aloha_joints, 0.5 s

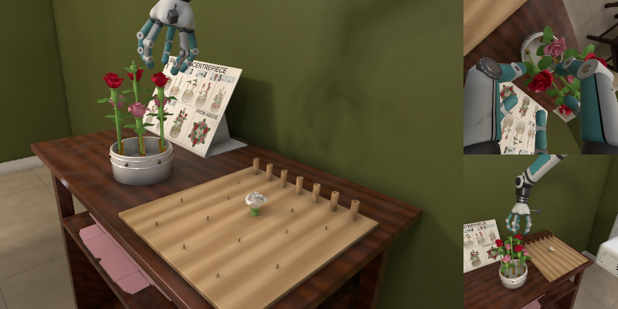R joints -22 43 85 18 57 -80, 589 281 308, -16 21 -96, 0 98 21, 78, tips 0 -47 147, 44 -15 146, 27 38 147, -28 38 146, -45 -15 147. Torso joints 839. Base. Camera 135 -471 418, 63 69 -37, 75 -66 3
[-0.379, 0.758, 1.489, 0.310, 0.991, -1.394, 0.49, 0.000, -0.047, 0.147, 0.044, -0.015, 0.146, 0.027, 0.038, 0.147, -0.028, 0.038, 0.146, -0.045, -0.015, 0.147, 0.839, 0.000, 0.000, 0.000]

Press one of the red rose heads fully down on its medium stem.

[-0.510, 0.557, 1.751, 0.169, 0.764, -0.924, 0.49, 0.000, -0.047, 0.146, 0.044, -0.015, 0.146, 0.028, 0.038, 0.147, -0.027, 0.038, 0.146, -0.044, -0.014, 0.147, 0.839, 0.000, 0.000, 0.000]
